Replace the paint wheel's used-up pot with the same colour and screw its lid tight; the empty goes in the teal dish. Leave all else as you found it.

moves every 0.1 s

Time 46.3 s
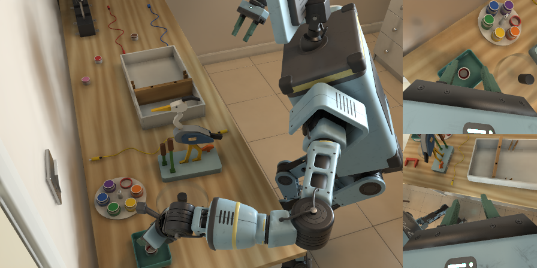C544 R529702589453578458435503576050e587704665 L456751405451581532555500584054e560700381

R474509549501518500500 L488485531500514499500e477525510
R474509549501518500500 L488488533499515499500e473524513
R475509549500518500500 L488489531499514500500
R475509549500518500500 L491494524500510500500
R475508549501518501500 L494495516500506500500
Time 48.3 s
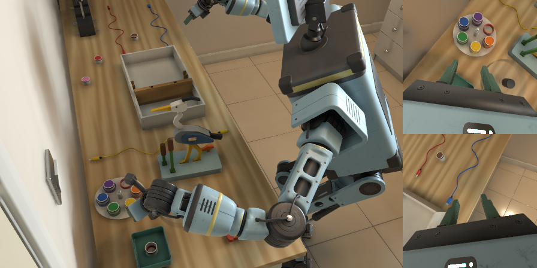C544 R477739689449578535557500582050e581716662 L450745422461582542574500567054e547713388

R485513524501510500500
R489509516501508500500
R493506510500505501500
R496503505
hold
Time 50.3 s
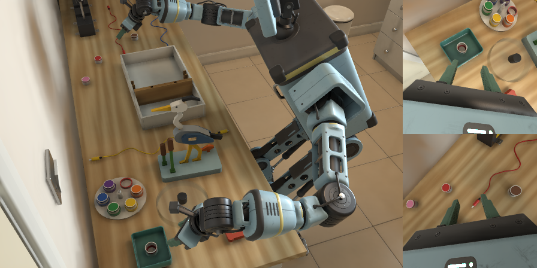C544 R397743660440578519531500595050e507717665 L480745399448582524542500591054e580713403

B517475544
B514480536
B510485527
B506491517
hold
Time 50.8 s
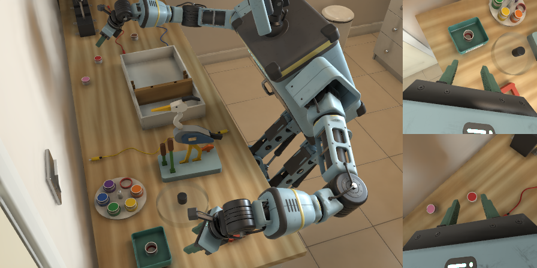C544 R378743646439578513521500598050e484717661 L489745395446582518532500595054e590713411

hold
R500500499 B500500500
R497506501
R492515503
R488523503
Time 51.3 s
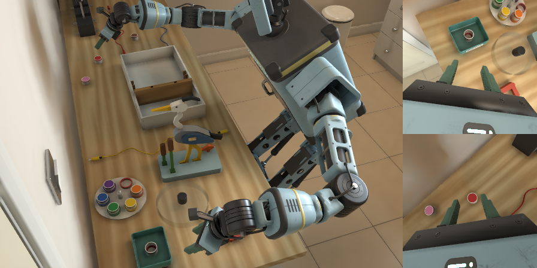C544 R376747646439578513520500598050e483718660 L489745394446582518532500595054e590713411

R485528503
R486531504
R488530504
R493525502
R498520500
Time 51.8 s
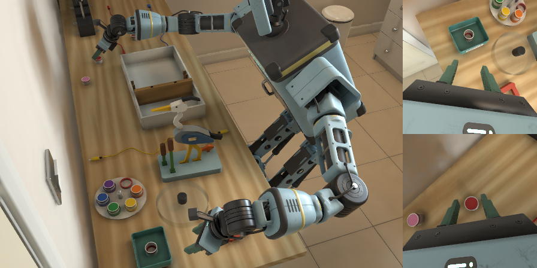C544 R370762648438578513520500598050e480722653 L489745394446582518532500595054e590713411

R500514500
R500510500
hold
hold
R500499500500500500482
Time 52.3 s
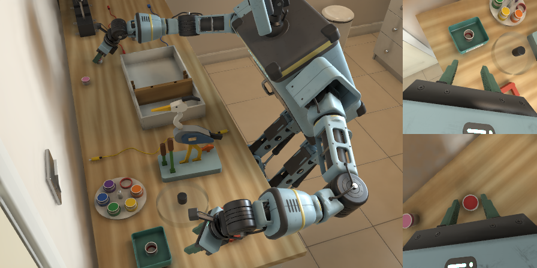C544 R370765648438578513520500598050e480724652 L489745394446582518532500595054e590713411

hold
hold
hold
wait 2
R500495500
R500488500
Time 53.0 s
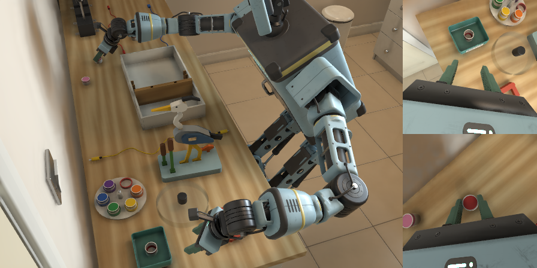C544 R370764648438578513521500598034e480723652 L489745394446582518532500595054e590713411

R500479498
R501473495
R502470487
R503471477
R505474466500499500500
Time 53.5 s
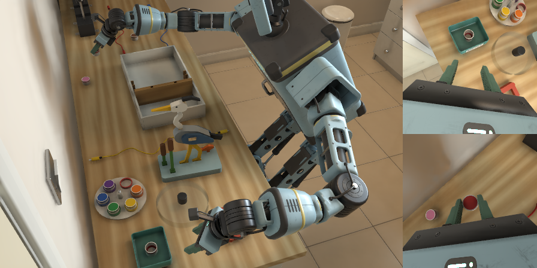C544 R371749640438578513520500598034e479719653 L489745394446582518532500595054e590713411

R506477458500498500500
R505483455500495500500
R505488455500491500500
R505495456500486500500
R505498456500483500500
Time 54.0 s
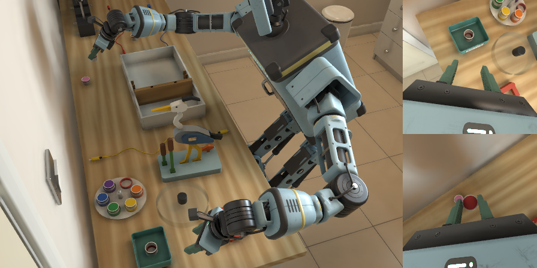C544 R375742616437578502503500600034e476718648 L489745394446582518532500595054e590713411

R505500456500482500500
R506500456500482500500
R506501456500482500500
R506500457500482500500
R506500457500482500500
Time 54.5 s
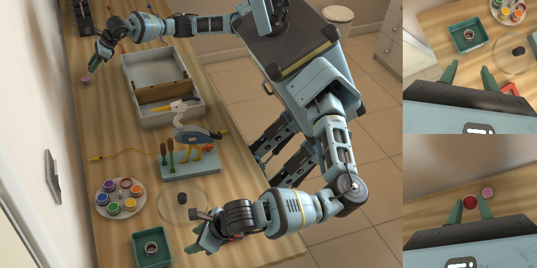C544 R378742592440578481470500595034e475720643 L489745394446582518532500595054e590713411

R506500457500482500500
R506500457500482500500
R507500457500482500500
R507500456500482500500
R507500457500482500500
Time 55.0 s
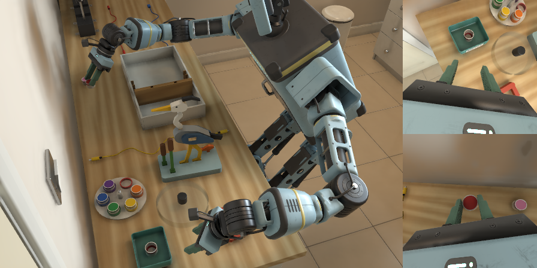C544 R382742568450578462439499580034e471720633 L489745394446582518532500595054e590713411

R507500457500482500500
R508500457499482500500
R508500459499483500500
R507500464500485500500
R505500473500489500500
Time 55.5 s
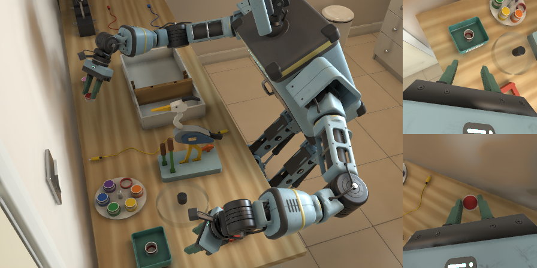C544 R386743547464578448418500557034e469718619 L489745394446582518532500595054e590713411

R503499483500493500500
R501500492500496500500
hold
hold
hold
B499500503
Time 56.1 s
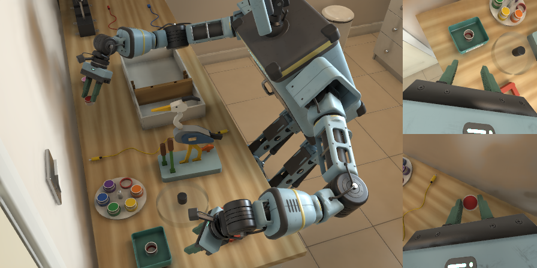C544 R387742544466578447415500553034e468716615 L489745394446582518532500595054e590713411

B497498513
B494496528
B491494542
B488492554
B485491563
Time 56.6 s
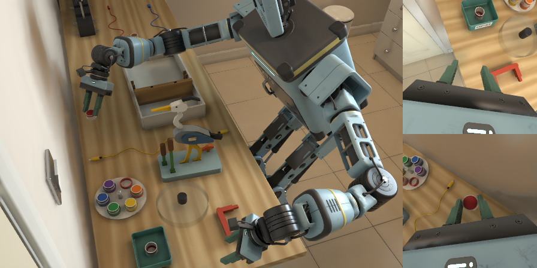C544 R394743519475578442408500540034e465716604 L517745386444582510518500598054e611713416

R501499501 B484490569
B484490572
B484490572
B485490568
B486491562
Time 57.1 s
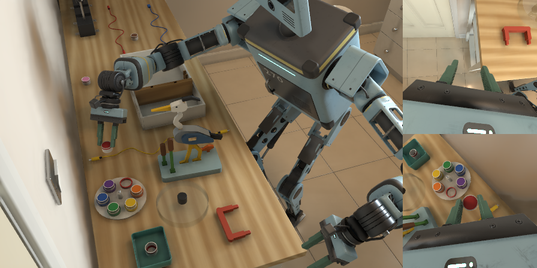C544 R418742479491578438401500515034e463716579 L571745383443582495492500600054e653713436

B488492553
B491494542
B494496528
B497499513
hold
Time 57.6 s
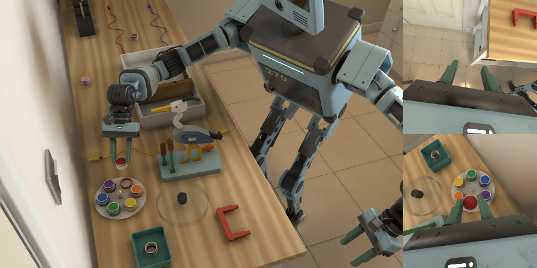C544 R431742463498578437400500503034e465716566 L594745386444582489480500598054e673713451

hold
hold
R500500500
hold
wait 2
R500506499
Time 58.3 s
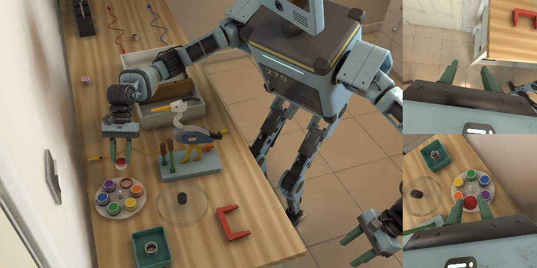C544 R431742463498578437400500504034e465716566 L594745385444582489481500598054e673713450

R501513498
R502522496
R503526495
R502523495
R502517496
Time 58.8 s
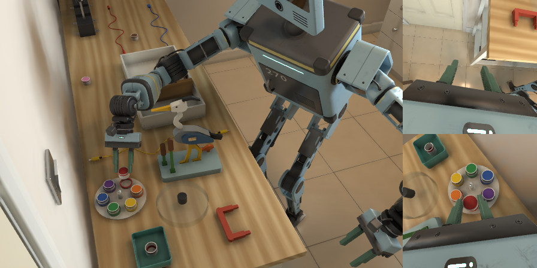C544 R432753461498578437400500504034e467721564 L594745385444582489481500598054e673713450

R501508498
R500502500
hold
hold
R500504500
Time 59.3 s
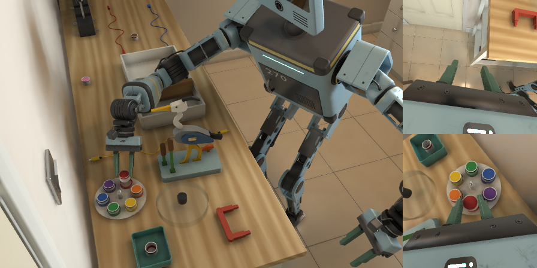C544 R432755461498578437400500504034e468722564 L594745385444582489481500598054e673713450

R500508500
R500511500
R500511501
R500511501
R500510500
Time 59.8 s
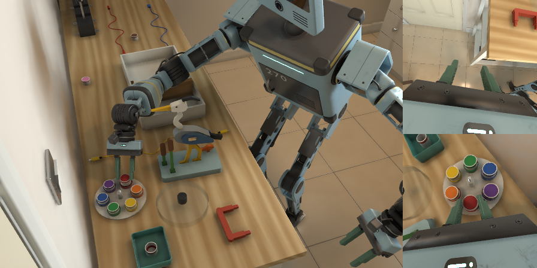C544 R432761461498578437400500504034e468724564 L594745385444582489481500598054e673713450

R500508499
R500506500
R500503500
hold
hold
R500501500500500500514
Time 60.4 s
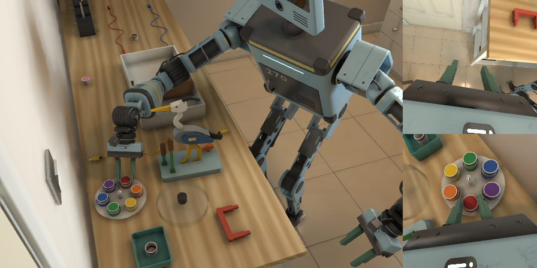C544 R432763461498577437400500504034e469725564 L594745385444582489481500598054e673713450

hold
hold
hold
R500497500 L500500502500500499500
R500492500 L501501506500501497500
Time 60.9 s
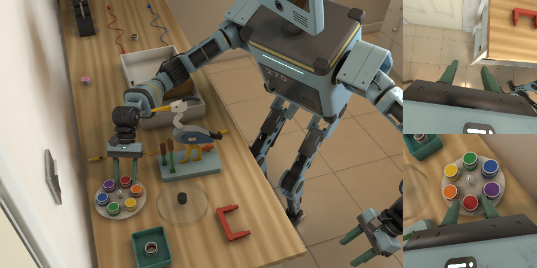C544 R432763461498577437400500504048e469725564 L594745386444582489481500598054e673713450

R500484501 L502502511501502495500
R499476504500501500500 L503502517501502492500
R496472512500504500500 L504503524501503489500
R494472523500507500500 L505503531501505486500
R492474535500510500500 L506503535501506484500
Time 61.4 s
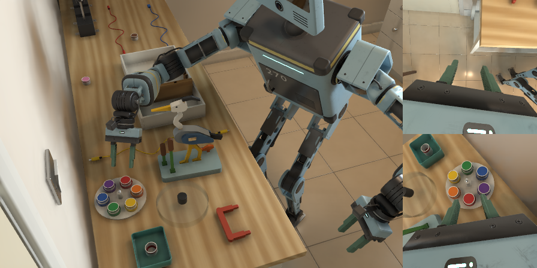C544 R430749468493577437401500511048e464722570 L596747398461592494488502599054e675711451

R490477544500512500500 L507504537502505482500
R491479548501514500540 L507504537502505482500
R494482549501516499540 L506503535502506483500
R498484550501517498540 L506503532502505485500
R501486550502518498540 L505502526502504487500
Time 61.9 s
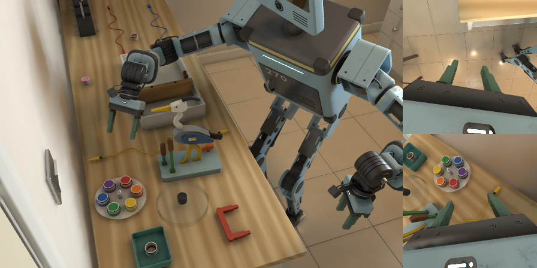C544 R427739495476579443408500539086e457722595 L599748417491600499498501600054e673711450

R502486551502518499532 L504502520501503490500
R503487551503518498500 L502502513501502494500
R503487549503518498500 L501500507501501496500
R504488547502517498500 L501500503
R503491539502515499500
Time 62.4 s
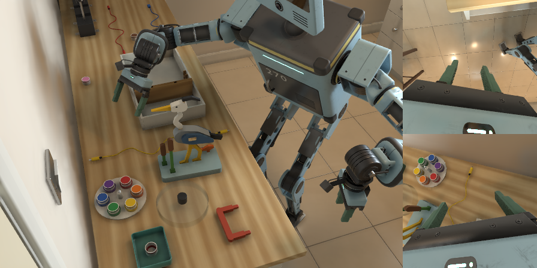C544 R428732521461581457426500567110e456718614 L600749422500600500500500600054e670712449

R502493527502510499500
R501496515501506499500
hold
hold
hold
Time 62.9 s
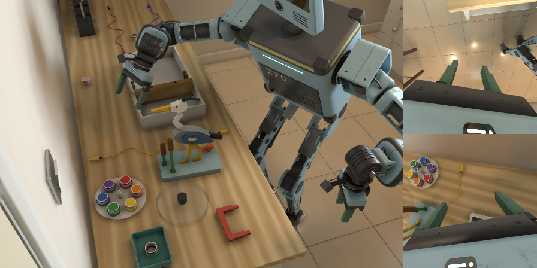C544 R428730527458582461432500573110e456716619 L600749422500600500500500600054e670712449

R500500500 B500501498
B500504492
B500507482
B501511472
B501515464
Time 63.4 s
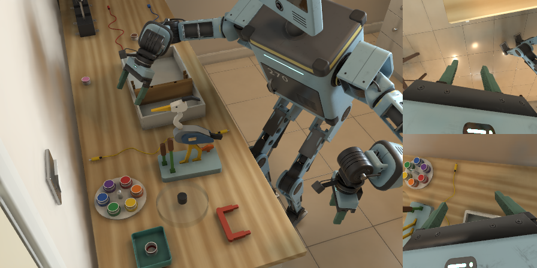C544 R428730535456582464436500577110e461716624 L593749420500600500507500600054e666712443

B501519456
B501522449
B501525441
B502527435
B503529430
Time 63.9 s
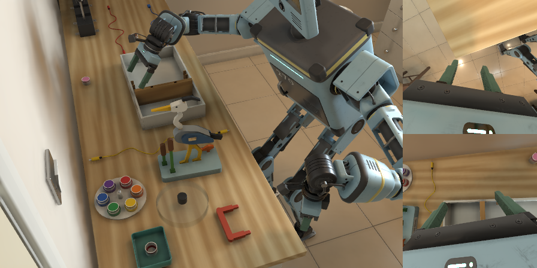C544 R432730562449582474454500589110e481716641 L568749414500600500528500596054e646712422

B503531426
B503532422
R500500500 B503533420
B503534419
B503534419
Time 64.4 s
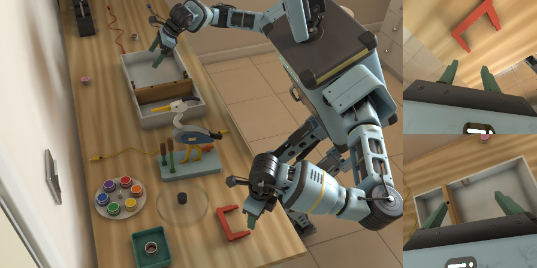C544 R446730598443582490483500598110e516716658 L532749415500600500555500583054e609712401

B503533420
B502532423
B502531426
B502529430
B502527435
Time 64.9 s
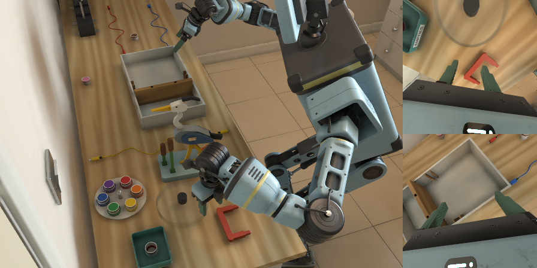C544 R469730625443582507511500599110e554716664 L501749426500600500576500564054e570712390

B502525442
B502522449
B501518456
B501514464
B500511473
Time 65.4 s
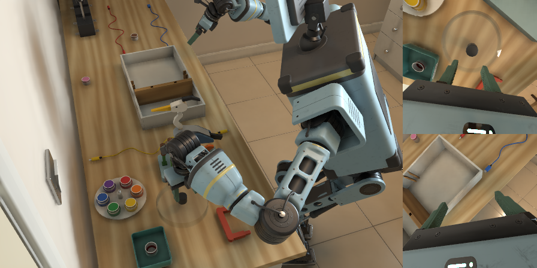C544 R485730638445582516527500596110e579716661 L484749436500600500586500551054e543712390

B500507482
B500504492
hold
hold
hold
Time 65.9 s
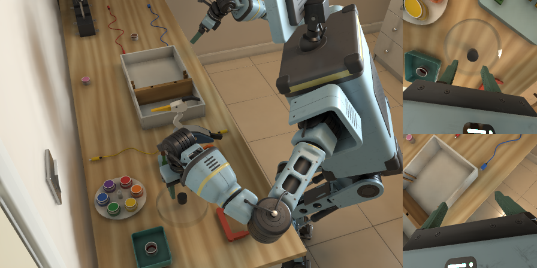C544 R489730640445582517530500595110e583716660 L481749439500600500587500548054e538712390

hold
L500506503
L499513506
L499520508
L499524507
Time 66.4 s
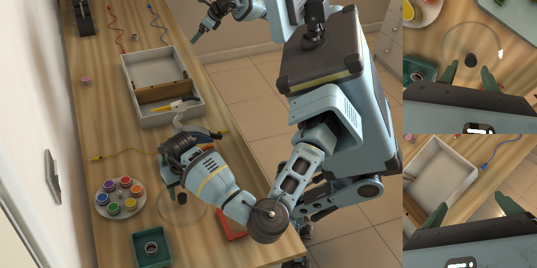C544 R489730640445582517530500595110e583716660 L481755441500600500588500548054e538714391

L500522504
L500518501
L500512500
L500507501
hold
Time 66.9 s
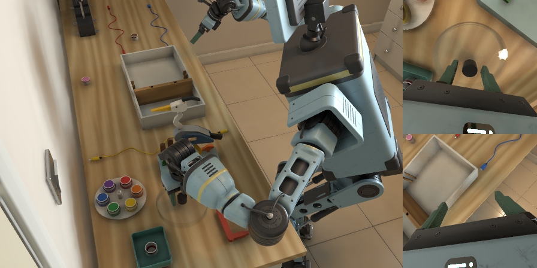C544 R489730640445582517530500595110e583716660 L481762442500600500588500548054e538717391

hold
L500500499500500500460
L500500499500500500460
L500500500500500500460
L500500500500500500465
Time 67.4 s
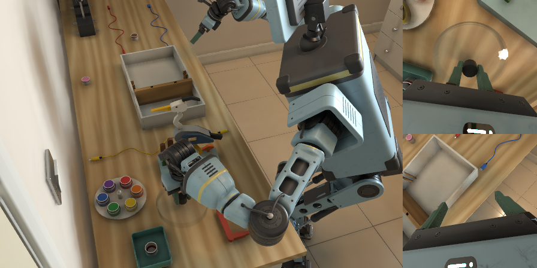C544 R489730640445582517530500595110e583716660 L481762442500600500587500548031e538717391

hold
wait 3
L500494500
L500487500
L500477500
L499471501
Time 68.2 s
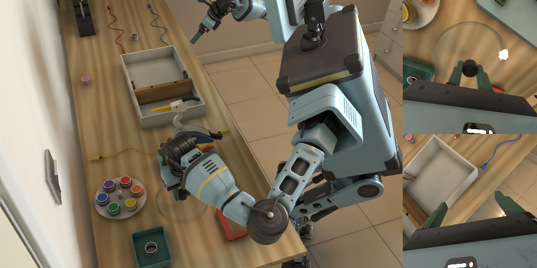C544 R489730640445582517530500595110e583716660 L481755442500600500587500548031e538716392

L492471502500498500500
L483476503500495500500
L469485505500491500500e476502519
L458492506500487500500e470498525
L451495507499485500500e467496530
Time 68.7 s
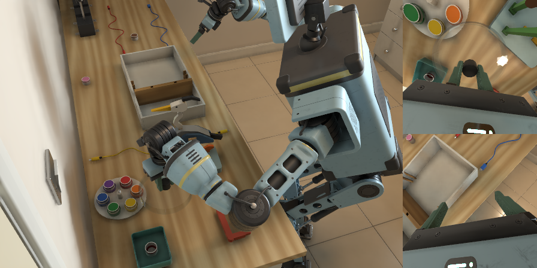C544 R489730640445582518530500595110e583716660 L465746444501600501579499562031e527715400

L448496508499485501500
L447497508500485501500
L447498508500485501500
L451500507499486501500
L456504506499487501500
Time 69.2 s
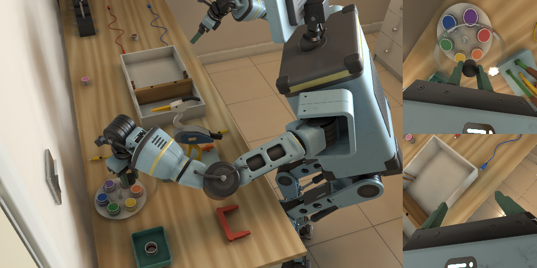C544 R489730640445582518530500595110e583716660 L438745448501600500559499581031e509712421

L467510505500491501500
L478516503500496501500
L487516501
L493512500499499501500
L497506500
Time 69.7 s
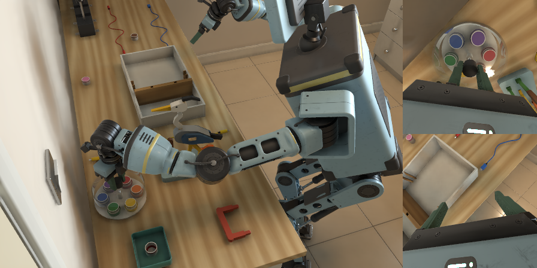C544 R489730640445582518530500595110e583716660 L429752449500600499553500585031e503710433

hold
hold
L500503499
L500507499501500500500
L500509499
L500509499
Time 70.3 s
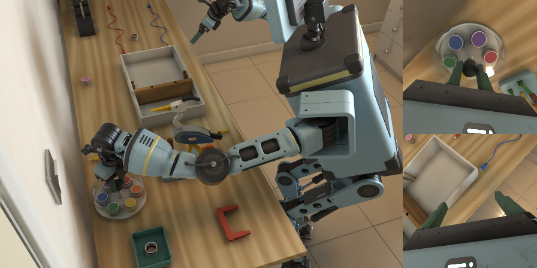C544 R489730640445582517530500595110e583716660 L429755449500600500554500584031e504712433

L499509499
L499509500
L500508501
L501507500
L500503500
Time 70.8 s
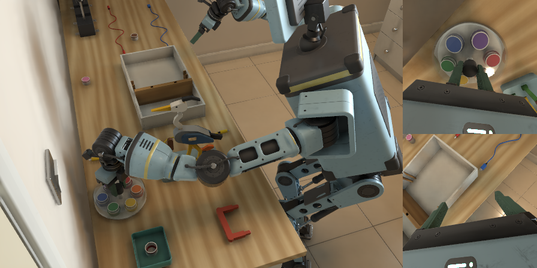C544 R489730640445582517530500595110e583716660 L429759449500600500554500584031e504714433

hold
hold
hold
L500501499500509500500
L500502499500525500500
L500502499500537501500
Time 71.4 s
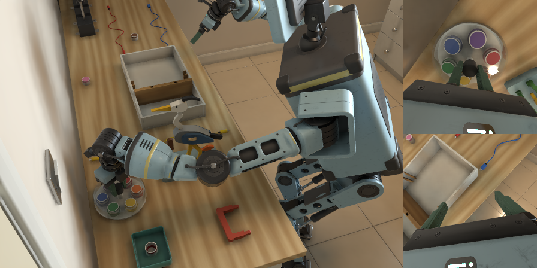C544 R489730640445582517530500595110e583716660 L429759449500600500567500574031e504713434

L500502499500540501500
L500502500499541500500
L500502500499541500500
L500503500499541501500
L500503500500541501500
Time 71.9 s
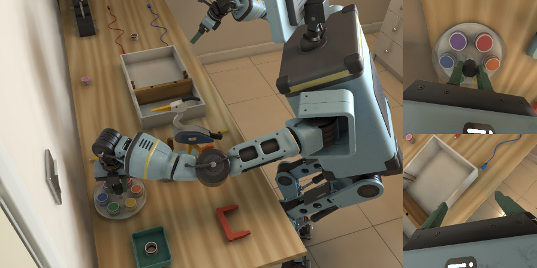C544 R489730640445582517530500595110e583716660 L429759449500600500600500507031e504713433

L500503500500540501500
L500503500499540501500
L501502500499541501500
L501502500500541500500
L501503500500541500500
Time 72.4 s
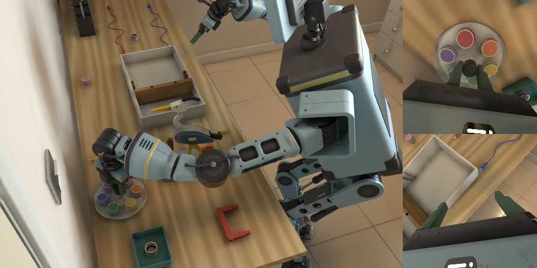C544 R489730640445582517530500595110e583716660 L429760449499600500577501437031e504712433

L501503500500541500500
L501503500500541500500
L501502499500541500500
L501502499499540500500
L501502499499540500500
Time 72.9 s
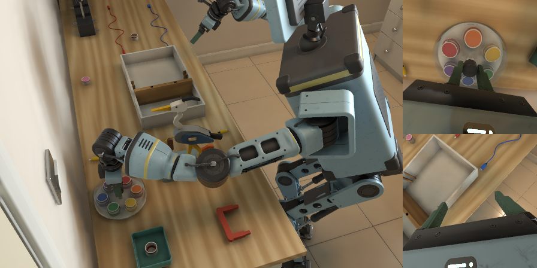C544 R489730640445582517530500595110e583716660 L428760449499600501512501401031e504712432

L501503499499541500500
L501502499499541500500
L501502499499541500500
L501502499499540500500
L501502499498541500500
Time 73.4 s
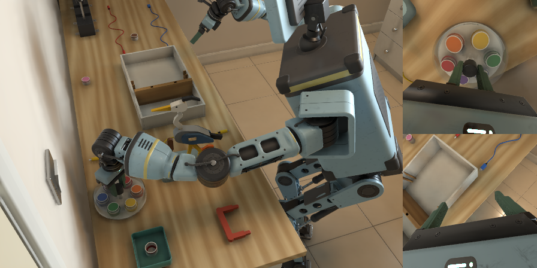C544 R489730640445582517530500595110e583716660 L428760449500600501440501420031e504711432

L501502499498541501500
L501502499499541501500
L501502498499540501500
L501502498499540501500
L501502498499541501500
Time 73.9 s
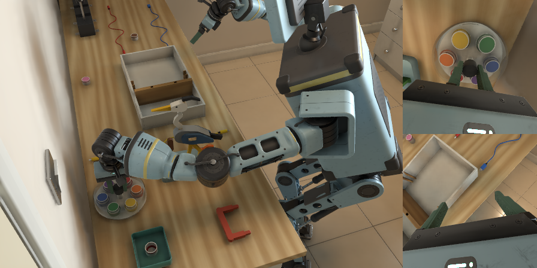C544 R489730640445582517530500595110e583716660 L429760449500600501401500483031e504711432

L500502498499541501500
L500502498499540501500
L500502498499540501500
L500502498499541501500
L500502498499541501500
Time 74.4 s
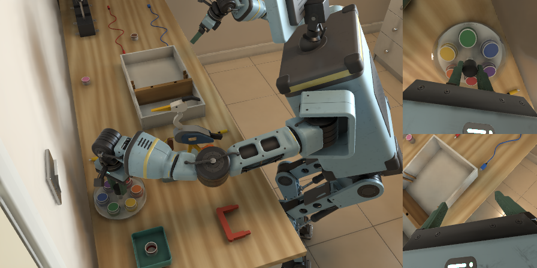C544 R489730640445582517530500595110e583716660 L429760449500600501417500556031e504710432

L500503498500541501500
L500502499500540501500
L500502499500540501500
L500502499500541501500
L500502499500540500500
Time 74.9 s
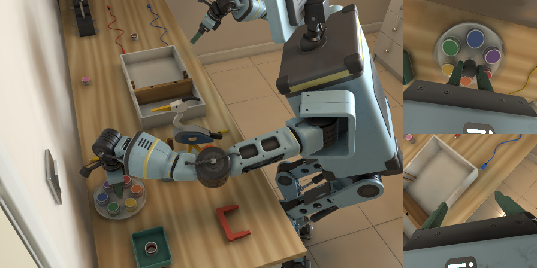C544 R489730640445582517530500595110e583716660 L429760449500600500478499598031e504710431

L500502499500529500500
hold
L500502499500503500500
hold
hold
